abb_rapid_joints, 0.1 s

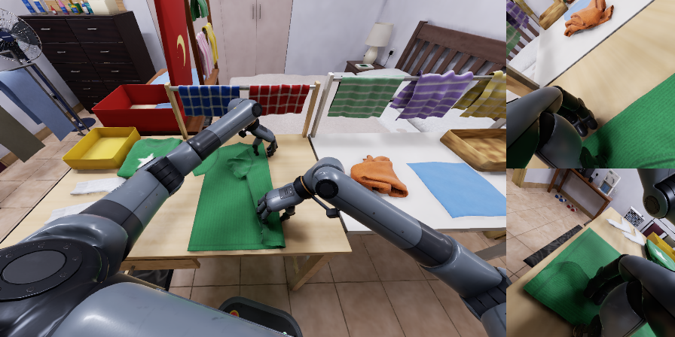R joints 39 43 -49 123 86 -71 -38, 392 22 799, -4 8 -100, -32 94 8, 36, tips 16 20 124, 26 73 125, 6 73 125, -15 73 121. L joints 54 31 -34 67 74 -75 -41, 684 123 798, -2 7 -100, -34 94 7, 36, tips 17 -20 123, 26 -73 125, 6 -73 124, -15 -73 121. Torso joints 550. Base. Head 15 47. Camera 126 21 1305, 66 18 -73, 26 -97 0
T_ROB_R: MoveAbsJ [38.6,43.5,-48.9,122.9,85.8,-70.9,-38.1], vmax, fine, tool0;
T_ROB_R: g_MoveTo 36.0;
T_ROB_R: Set_thumb [16.4,20.4,123.5];
T_ROB_R: Set_index [25.9,72.8,124.8];
T_ROB_R: Set_middle [5.6,73.0,124.6];
T_ROB_R: Set_ring [-15.0,73.4,120.8];
T_ROB_L: MoveAbsJ [53.9,31.0,-34.4,67.3,73.8,-75.1,-40.9], vmax, fine, tool0;
T_ROB_L: g_MoveTo 36.2;
T_ROB_L: Set_thumb [17.1,-20.2,123.2];
T_ROB_L: Set_index [25.9,-72.6,124.5];
T_ROB_L: Set_middle [5.6,-73.3,124.3];
T_ROB_L: Set_ring [-15.0,-73.5,120.9];
Set_torso [549.9];
Set_base [0.0,0.0,0.0];
Set_head [15.0,47.0];

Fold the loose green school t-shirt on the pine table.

T_ROB_R: MoveAbsJ [38.4,43.4,-48.9,122.5,86.0,-70.7,-38.5], vmax, fine, tool0;
T_ROB_R: g_MoveTo 36.6;
T_ROB_R: Set_thumb [16.6,20.2,123.7];
T_ROB_R: Set_index [26.0,73.6,124.9];
T_ROB_R: Set_middle [5.6,73.4,124.7];
T_ROB_R: Set_ring [-15.1,74.1,120.8];
T_ROB_L: MoveAbsJ [53.8,30.9,-34.3,67.2,74.0,-75.0,-41.1], vmax, fine, tool0;
T_ROB_L: Set_thumb [16.1,-20.3,123.3];
T_ROB_L: Set_index [25.8,-72.8,124.3];
T_ROB_L: Set_middle [5.6,-72.9,124.4];
T_ROB_L: Set_ring [-15.4,-73.6,120.9];
Set_base [0.1,0.0,0.0];
